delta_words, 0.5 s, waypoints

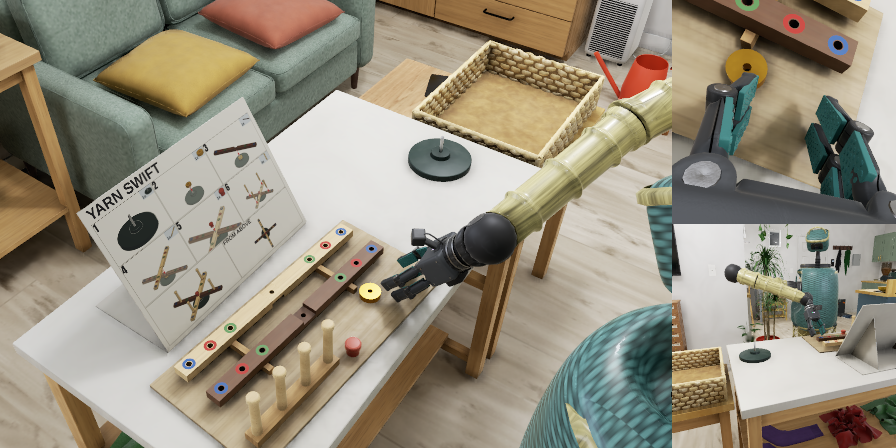R 134 1010 926, -56 77 32, 50 1 86, 59. Base. Camera 1051, 0 68 73, 100 -1 0

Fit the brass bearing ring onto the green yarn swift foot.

R left 48 up 53 near 9 cw 7 open 1 B500500500
